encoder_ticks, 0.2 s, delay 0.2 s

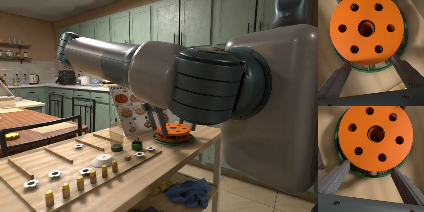R joints 94 49 -97 110 -81 70 -26, 580 -193 880, 3 30 -95, 99 -10 0, 97. L joints 103 19 -109 97 -72 58 -24, 596 -31 882, -3 -30 -95, -100 9 0, 96. Torso joints 619. Base. Camera -149 480 1154, 81 -56 -17, -56 -83 0
3123,2611,946,3299,1126,2844,1757,97,3222,2264,804,3147,1230,2706,1775,96,619,0,0,2048

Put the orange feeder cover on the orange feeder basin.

3117,2611,945,3310,1115,2830,1773,97,3215,2265,805,3149,1227,2701,1764,95,619,0,0,2048
